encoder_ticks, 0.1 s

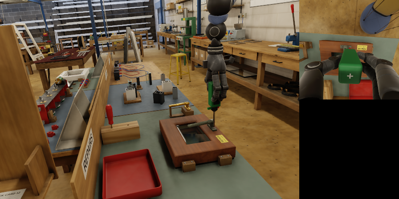R joints 123 50 -128 134 -69 7 58, 554 -285 175, 0 -1 -100, -35 94 -1, 35, tips 0 -28 175, 15 30 178, -15 30 178. Torso joints 802. Base. Camera 615 600 494, 23 -91 -35, -97 -21 -9
3448,2621,595,3573,1264,2123,2703,35,0,-28,175,15,30,178,-15,30,178,802,0,0,2048

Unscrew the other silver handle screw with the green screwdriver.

3441,2620,592,3573,1267,2115,2702,21,0,1,163,15,5,170,-15,5,170,801,0,0,2048
